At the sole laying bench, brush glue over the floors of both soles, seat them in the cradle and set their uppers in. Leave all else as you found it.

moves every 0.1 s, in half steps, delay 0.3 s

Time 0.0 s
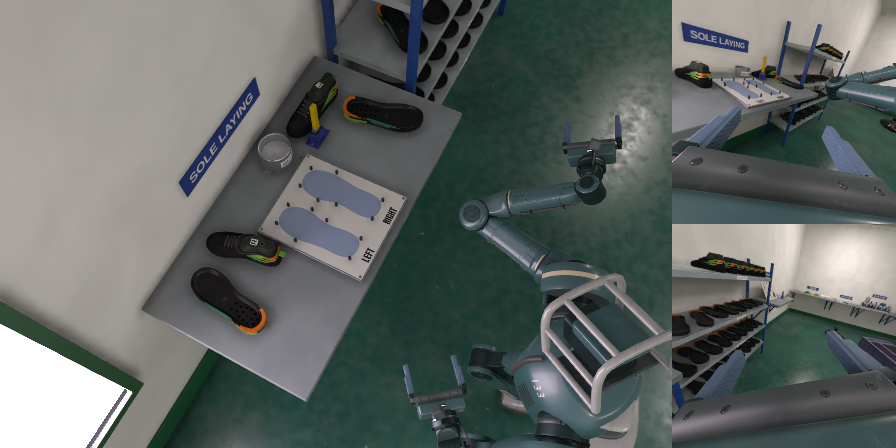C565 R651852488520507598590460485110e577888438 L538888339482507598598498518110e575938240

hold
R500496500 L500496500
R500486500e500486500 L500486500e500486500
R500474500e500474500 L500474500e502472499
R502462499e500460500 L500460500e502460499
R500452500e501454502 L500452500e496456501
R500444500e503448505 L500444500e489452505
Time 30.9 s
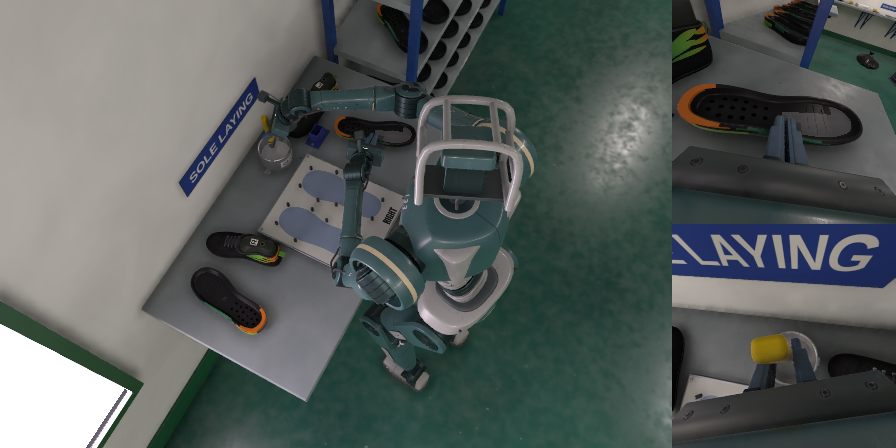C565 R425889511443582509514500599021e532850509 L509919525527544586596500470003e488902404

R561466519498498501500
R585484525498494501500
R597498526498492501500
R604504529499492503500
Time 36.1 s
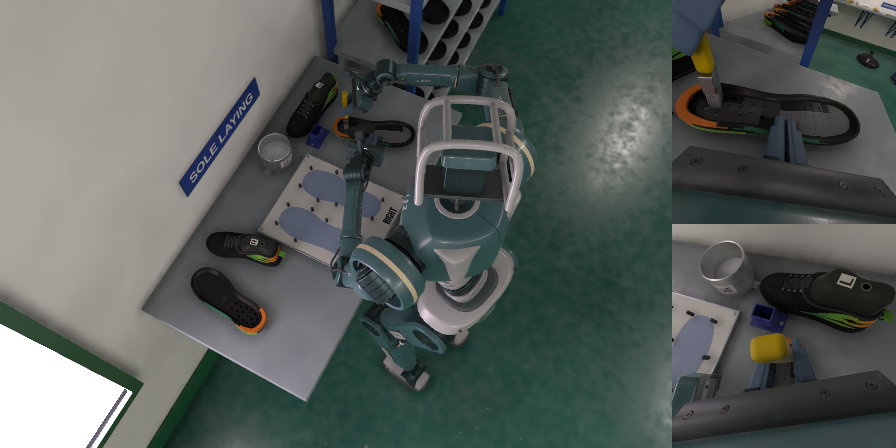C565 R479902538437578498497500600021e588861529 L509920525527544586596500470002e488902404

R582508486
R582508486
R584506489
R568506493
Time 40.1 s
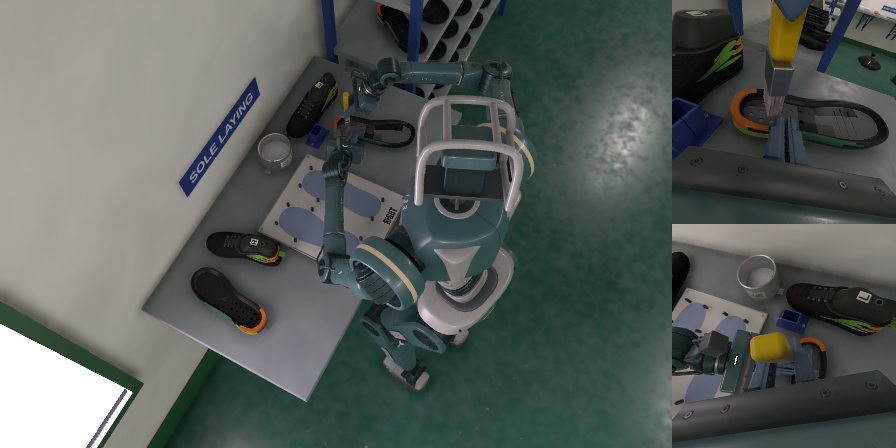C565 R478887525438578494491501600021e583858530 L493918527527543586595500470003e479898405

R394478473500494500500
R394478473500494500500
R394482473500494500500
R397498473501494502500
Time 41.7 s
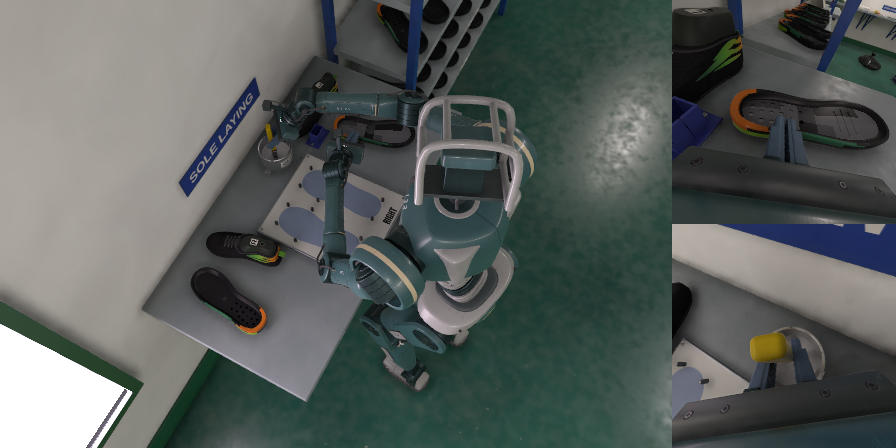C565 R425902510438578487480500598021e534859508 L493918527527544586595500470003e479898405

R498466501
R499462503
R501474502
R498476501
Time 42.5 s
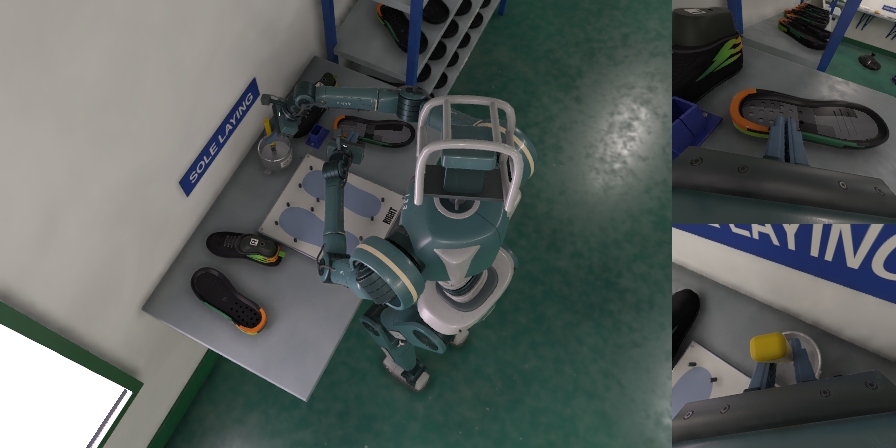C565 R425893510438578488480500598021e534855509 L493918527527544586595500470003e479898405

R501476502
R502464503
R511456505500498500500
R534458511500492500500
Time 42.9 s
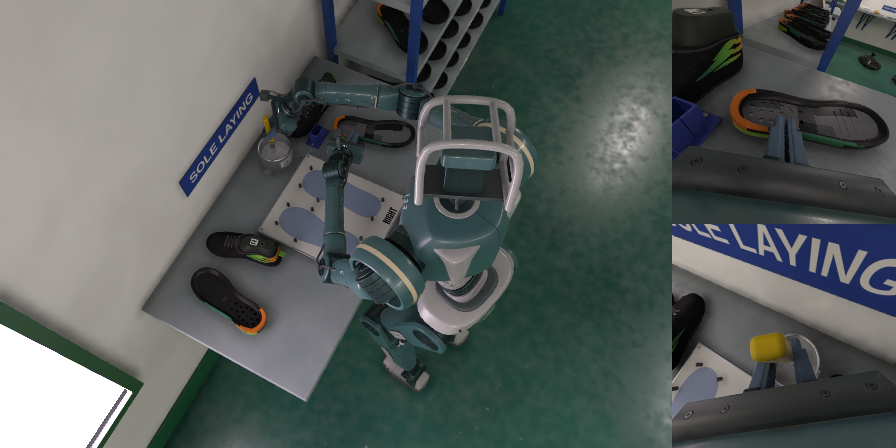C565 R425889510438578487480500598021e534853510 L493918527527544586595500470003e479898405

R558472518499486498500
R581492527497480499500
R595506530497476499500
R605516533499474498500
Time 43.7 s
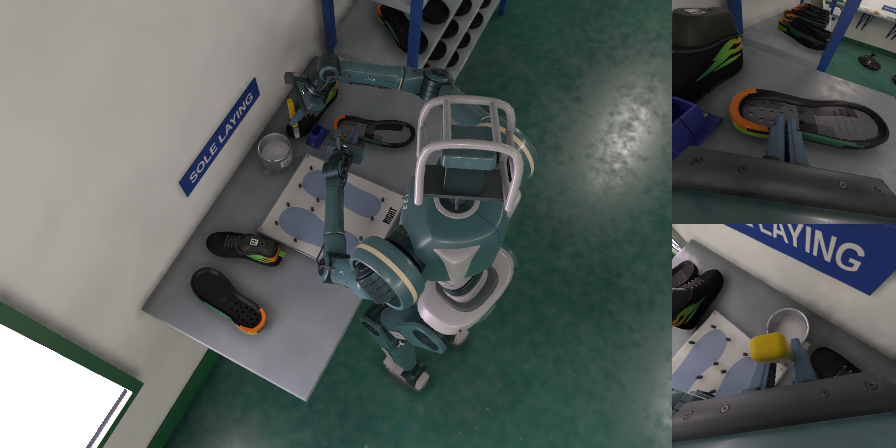C565 R450881518442578475461500592021e557855525 L493918527527544586595500470003e479898405

R605516533497474499500
R602516533497472499500
R602516533499472498500
R605516533499474498500
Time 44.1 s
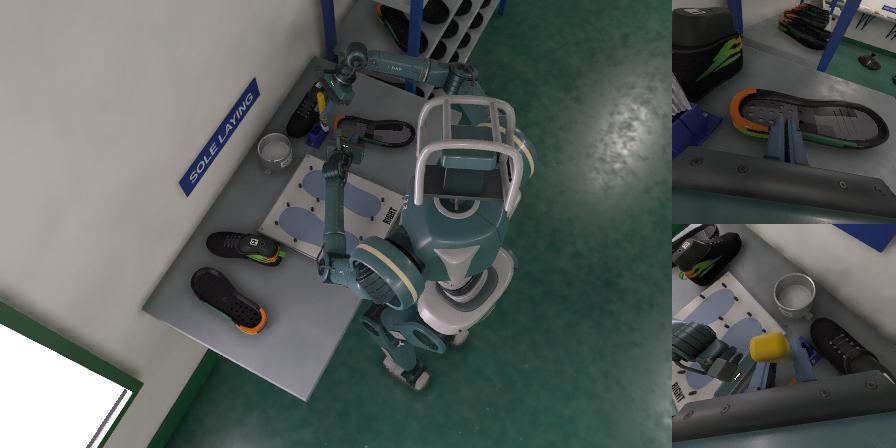C565 R474884525449578464442500582021e575858530 L493918527527544586595500470003e479898405

R605516533500474500500
R596514531500476500500
R584512528499478498500
R565510521499482498500
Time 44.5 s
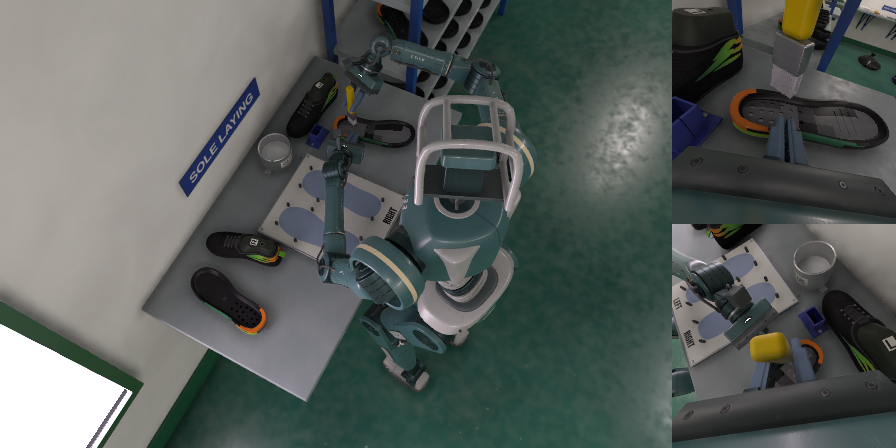C565 R493887531455578455430501571021e589858531 L493918527527544586595500470003e479898405

R544508516499488498500
R521504510
hold
R500500500
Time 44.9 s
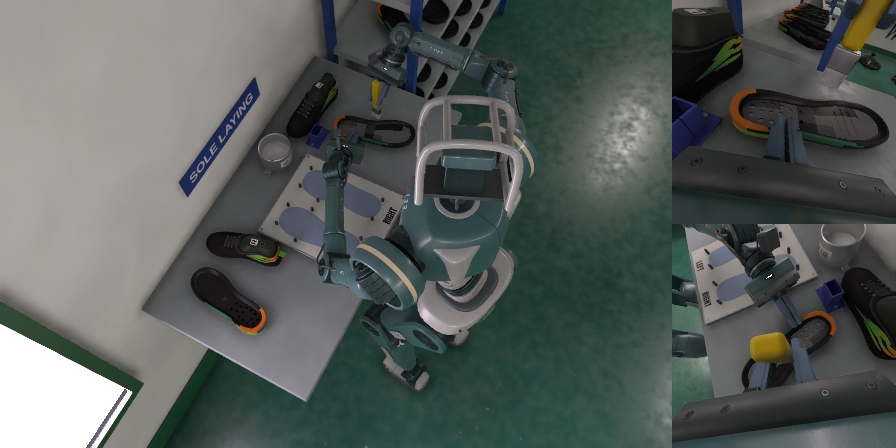C565 R509889536462578450420500560021e597857530 L493918527527544586595500470003e479898405

hold
R496502498
R488510489504496499500 L501518497
R475520478509494499500 L499520496
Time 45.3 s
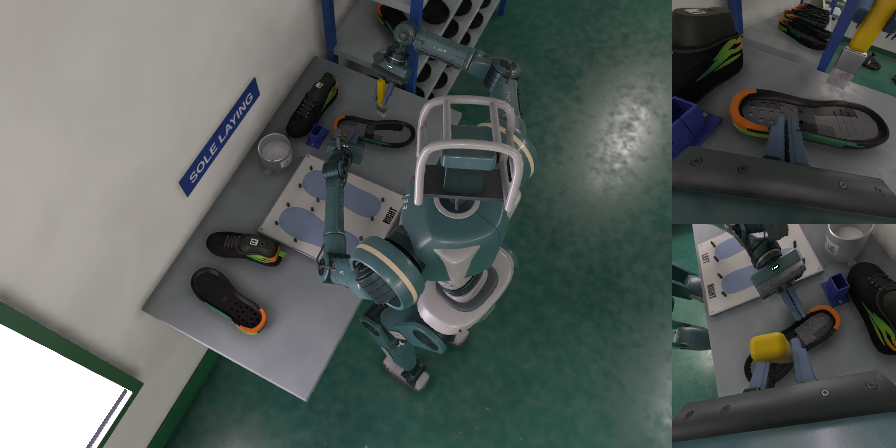C565 R511889537463578449419501559021e598856530 L493918527527544586595500470003e479898405

R459528475511492498500 L499522496
R443532480508494497500 L498524497
R436528498504496499500
R435524515
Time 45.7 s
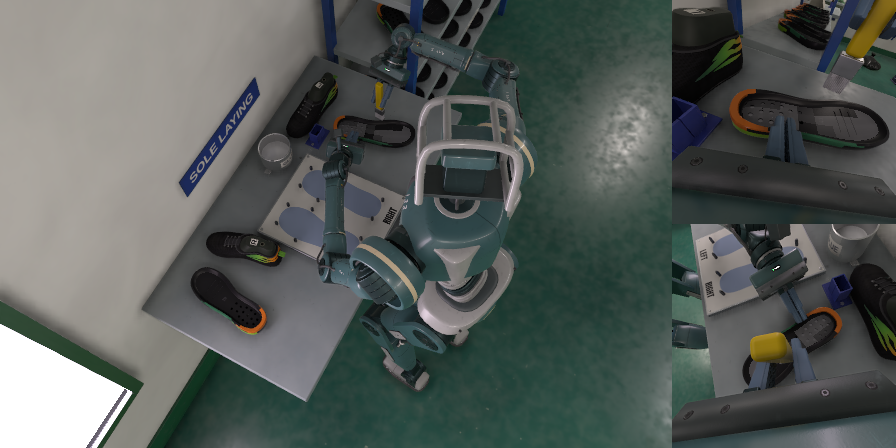C565 R506893533466581452417499556021e594858530 L494919527527543586595500470003e479898405

R438520523
R441520523
R457522522502500499500
R475522520
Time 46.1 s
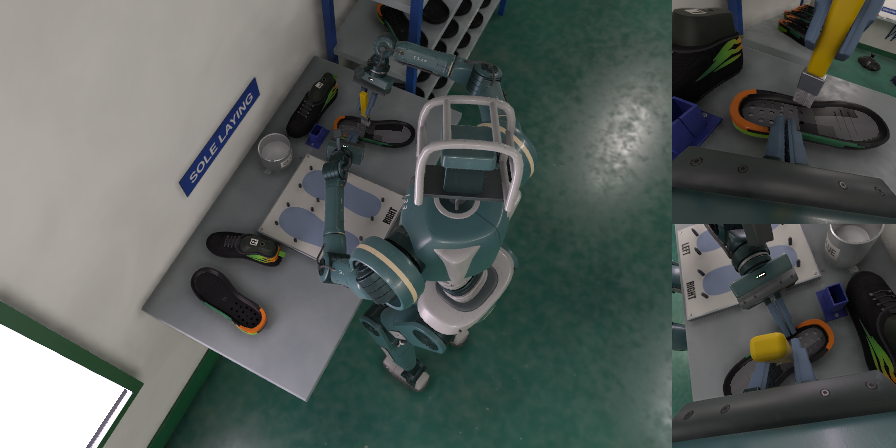C565 R495897534467581452416498555021e580860530 L493919527527543586595500470003e479898405

R490520517
R495514511
R500510510
hold
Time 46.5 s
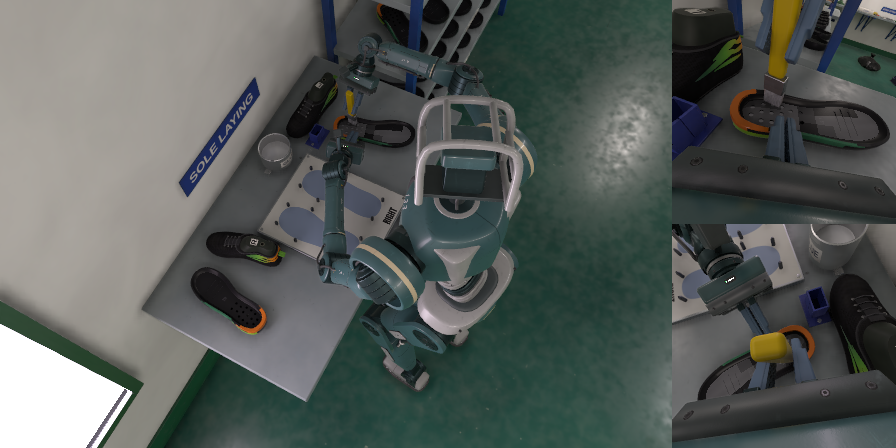C565 R487901537468582452416498554021e571860528 L493919527527543586595500470003e479898405

hold
hold
R500506507501500502500
R498506504495496503500
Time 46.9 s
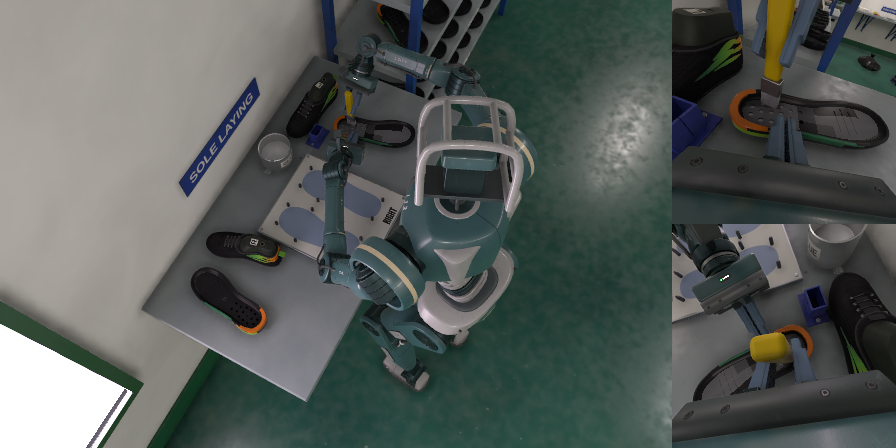C565 R487902538467581451416499554021e570860528 L494919527527543586595500470003e479898405

R480506499493494504500
R449508493
R461506495498498501500
R515506504
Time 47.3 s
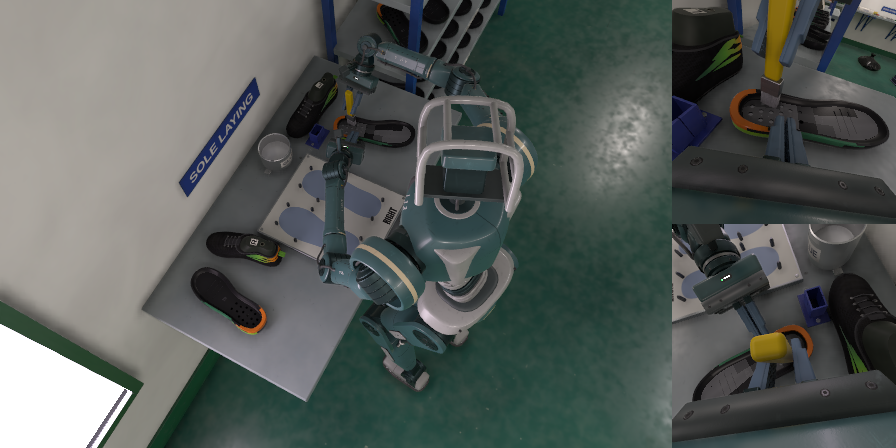C565 R487902538467579449415499553021e568860527 L494919527527543586595500470003e479898405

R562508506 L499522496
R582508495
R584508482
R581508474
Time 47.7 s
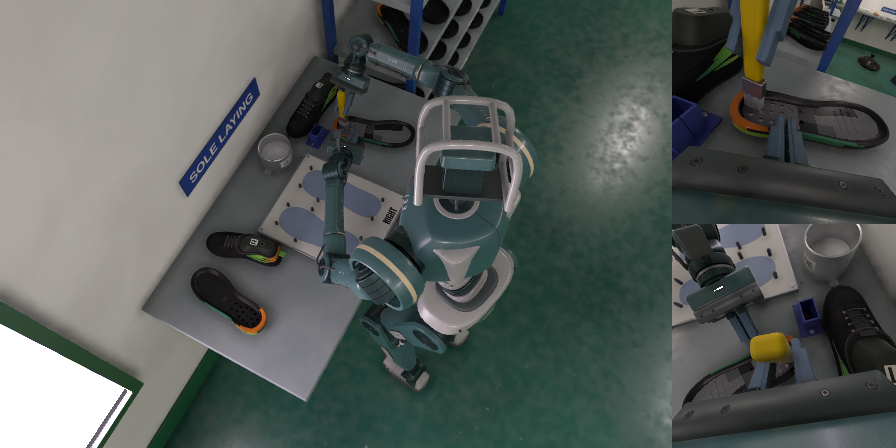C565 R486902538466578447414498552021e568860527 L493919527527543586595500470003e479898405

R581508477
R583508483
R585508493
R585508500
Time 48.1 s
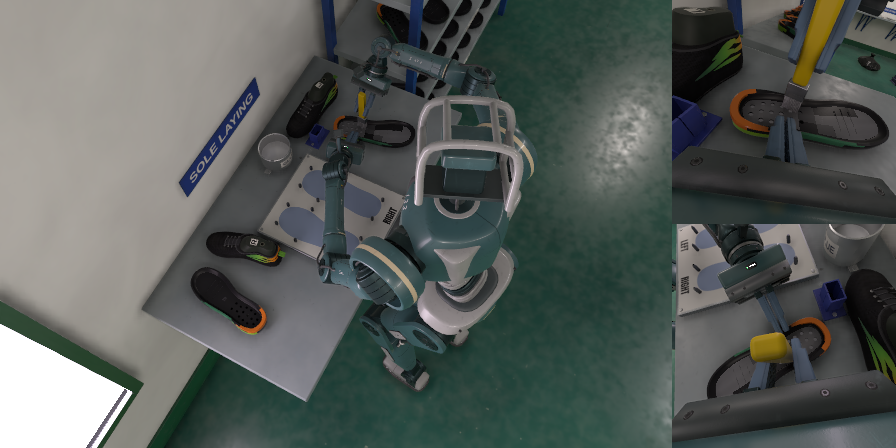C565 R502902534466578448415497552021e588862529 L494919527527543586595500470003e479898405

R587506504
R587504499
R554506497
R500508500
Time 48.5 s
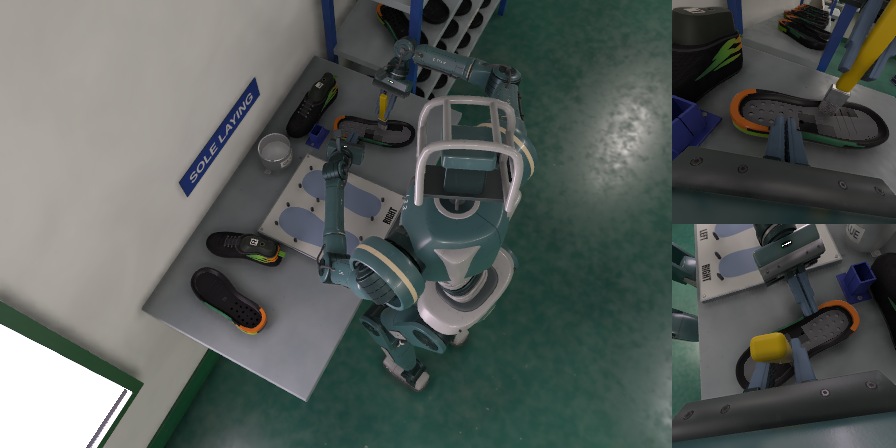C565 R519902533466578448415497552021e605860528 L494919527527543586595500470003e479898405

R455512501
R428510498
R422508495
R419508495
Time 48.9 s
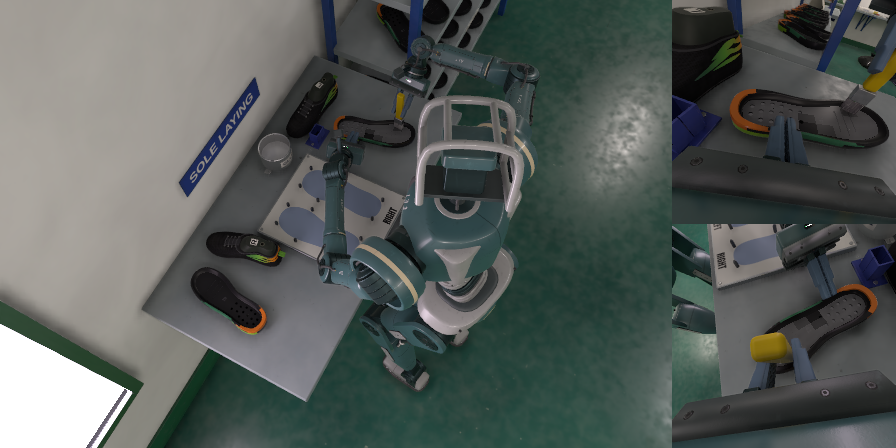C565 R521902533467578447414499552021e606859528 L494919527527543586595500470003e479898405

R421508501
R424508508
R438508498
R461508468
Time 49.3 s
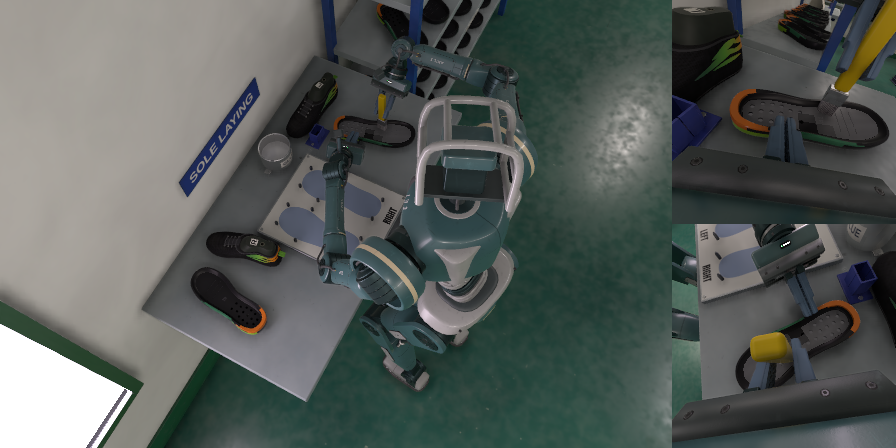C565 R506902533467578447414499552021e591862529 L494919527527543586595500470003e479898405

R499508452
R539508457
R566508472
R576508480
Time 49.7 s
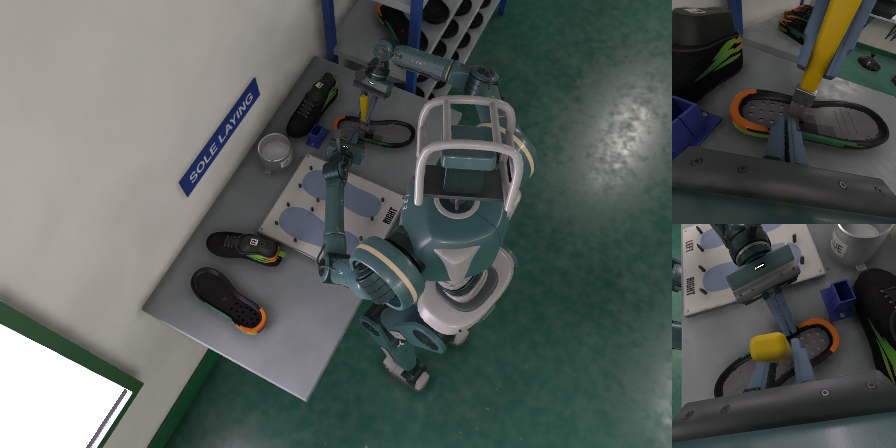C565 R497902530467578448414498552021e586863529 L494919527527543586595500470003e479898405

hold
R489508502
R446508513
R427506518
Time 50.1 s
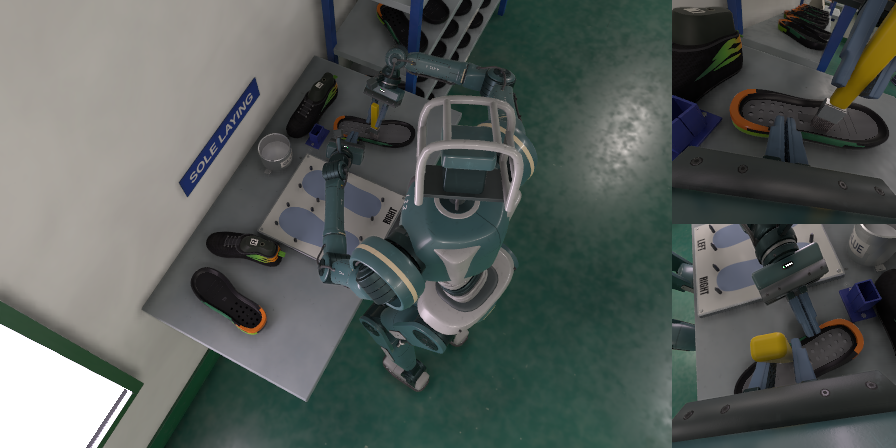C565 R509902524466578448415497552021e599863528 L494919527527543586595500470003e479898405

R442506522
R473508528
R513508523
R548508506
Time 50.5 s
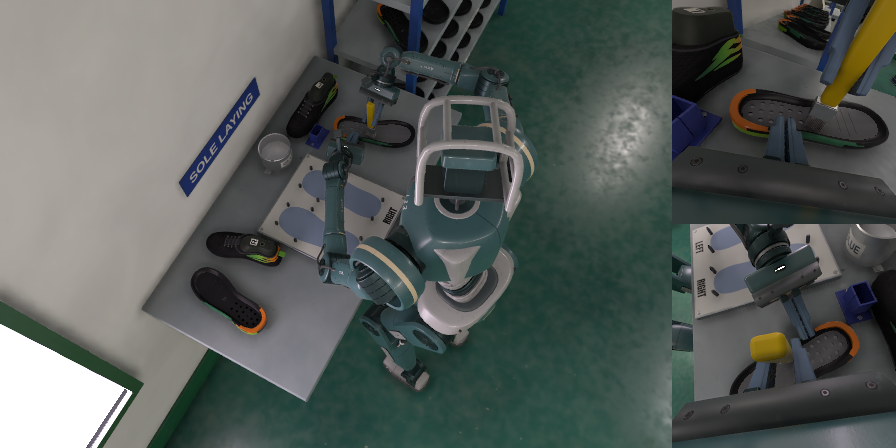C565 R499902527467578447414499552021e586864528 L494919527527543586595500470003e479898405

hold
R491508504
R461508510
R467508508
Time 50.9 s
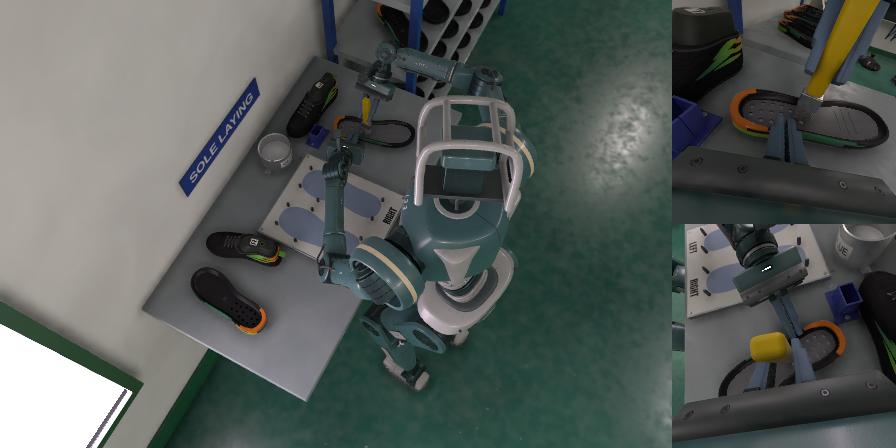C565 R503902530466578447415498552021e591863529 L494919527527543586595500470003e479898405

hold
hold
hold
R498486501 L497500492
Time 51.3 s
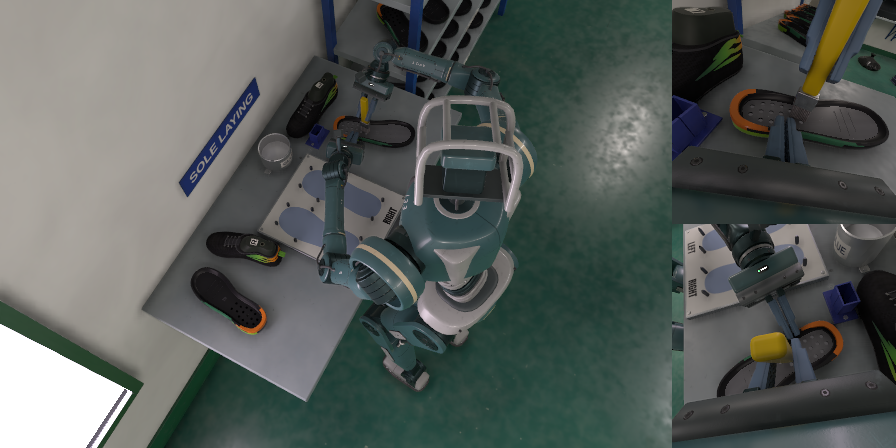C565 R498902531467578447414499551021e584863529 L494919527527543586595500470003e479898405

R498462501 L498476489
R498428501 L497436488
R501408497 L498402489
R502414499 L498390494
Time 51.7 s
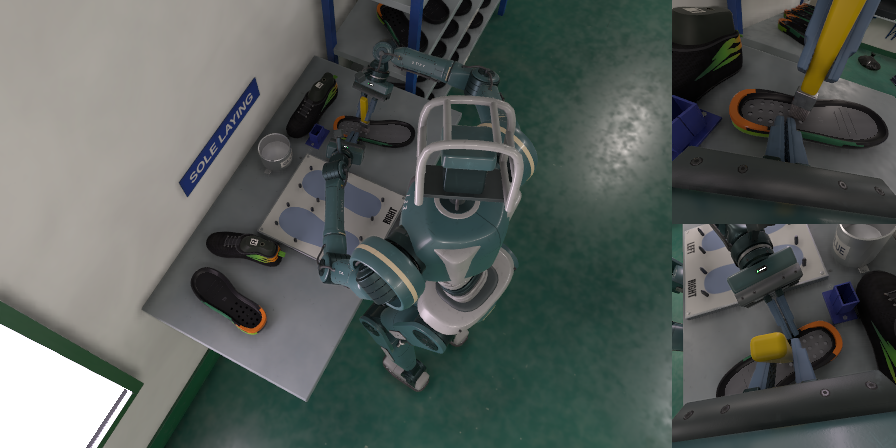C565 R498901531467578447414499552021e584862529 L493918526527545585595500470003e478898404

R500442500 L500398500
R498470501 L501424502
L500456500
L500484500
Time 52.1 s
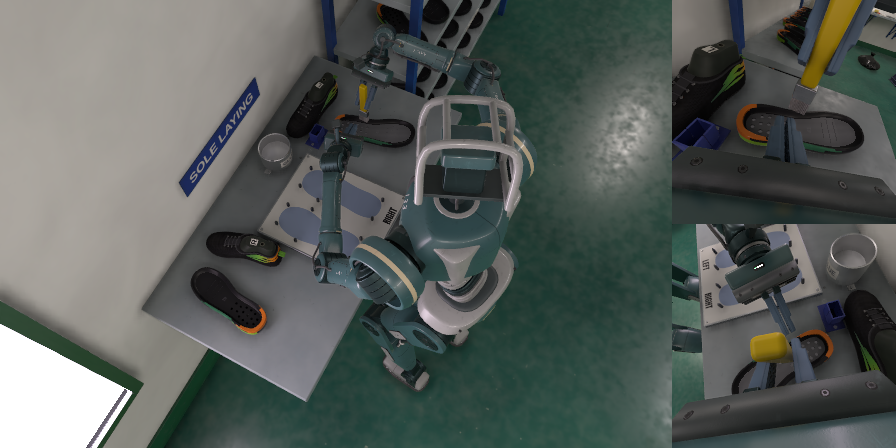C565 R498884531467578447414499552021e584856531 L493899525526545585596500471003e474895407

R500500500
hold
hold
hold
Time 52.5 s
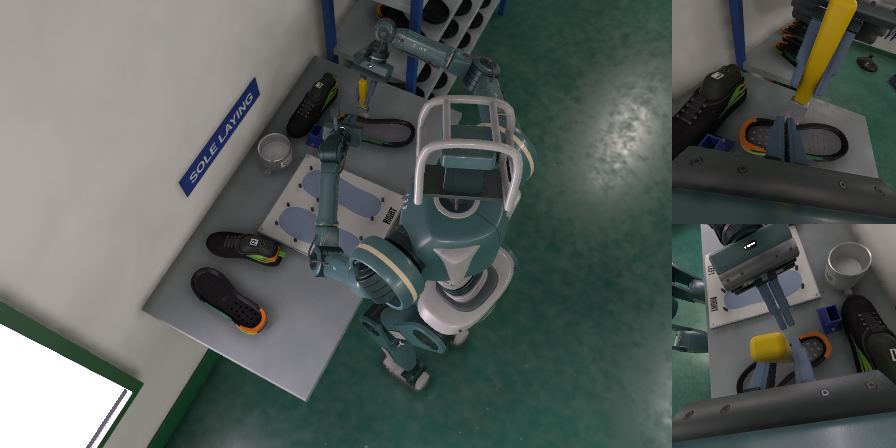C565 R498881531467578447414499551021e583856531 L493891525526546585596500470003e473893408

hold
B500503502
B501507505
L499500498 B502513508
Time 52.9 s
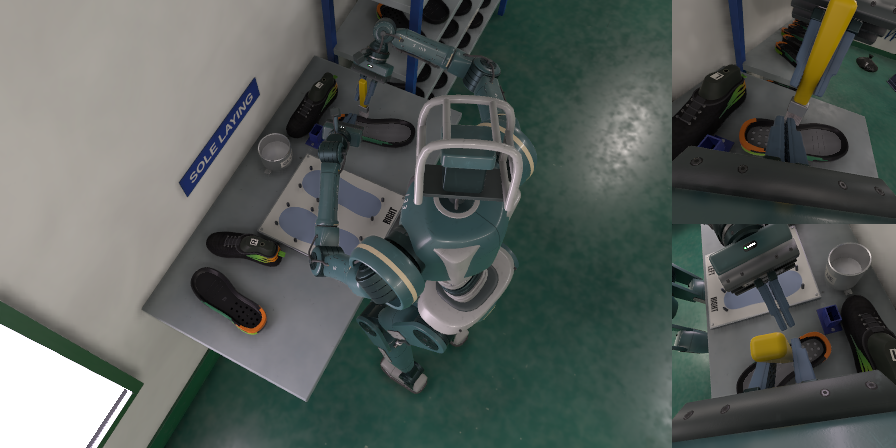C565 R498881531467578447414499552021e583856531 L493891525527545585596500470003e473894408

B502518512
B502523515
B503527518
B504531521
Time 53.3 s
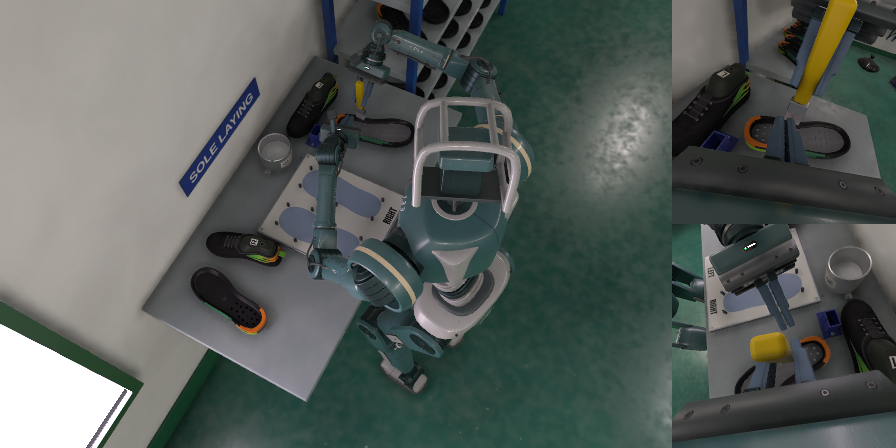C565 R493881528468578446413499550021e577856529 L488891521525546585596500472003e470894404

B504534523
B504536524
B504538525
B504539525
